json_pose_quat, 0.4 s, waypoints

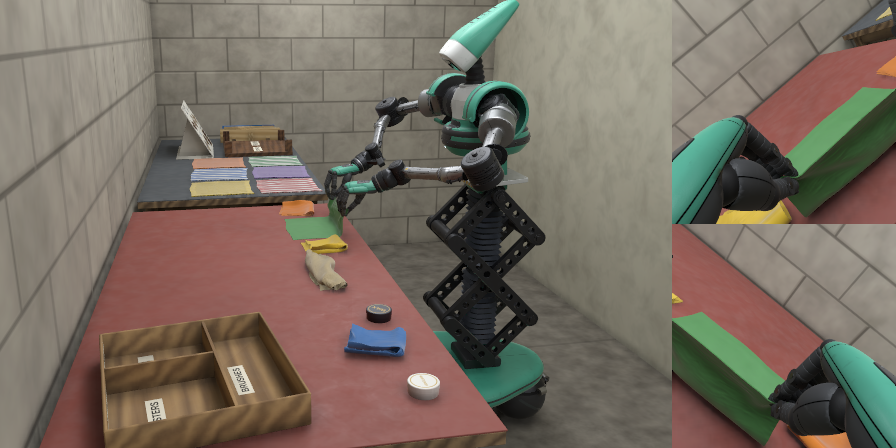R 496 -96 82, 38 15 -91, 89 23 40, 0, tips 14 42 125, 22 49 125, 2 47 125, -12 46 122, -27 49 110. L 490 109 83, 39 -13 -91, -89 22 -41, 0, tips 15 -41 125, 20 -52 126, 4 -49 126, -13 -47 122, -28 -49 109. Base. Camera 847 2155 641, -15 -95 -28, -99 16 0
{"right": {"position": [0.496, -0.096, 0.082], "rotation": [0.106, 0.596, 0.776, 0.180], "gripper": 0.000, "thumb": [0.014, 0.042, 0.125], "index": [0.022, 0.049, 0.125], "middle": [0.002, 0.047, 0.125], "ring": [-0.012, 0.046, 0.122], "little": [-0.027, 0.049, 0.110]}, "left": {"position": [0.490, 0.109, 0.083], "rotation": [0.115, -0.601, 0.771, -0.176], "gripper": 0.000, "thumb": [0.015, -0.041, 0.125], "index": [0.020, -0.052, 0.126], "middle": [0.004, -0.049, 0.126], "ring": [-0.013, -0.047, 0.122], "little": [-0.028, -0.049, 0.109]}, "base": [0.000, 0.000, 0.000]}

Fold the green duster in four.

{"right": {"position": [0.527, -0.096, 0.092], "rotation": [0.040, 0.606, 0.786, 0.115], "thumb": [0.018, 0.069, 0.112], "index": [0.019, 0.034, 0.119], "middle": [0.004, 0.040, 0.122], "ring": [-0.012, 0.047, 0.122]}, "left": {"position": [0.521, 0.114, 0.093], "rotation": [0.045, -0.612, 0.782, -0.112], "thumb": [0.018, -0.070, 0.112], "index": [0.019, -0.034, 0.118], "middle": [0.005, -0.040, 0.121], "ring": [-0.013, -0.048, 0.122], "little": [-0.027, -0.050, 0.109]}}
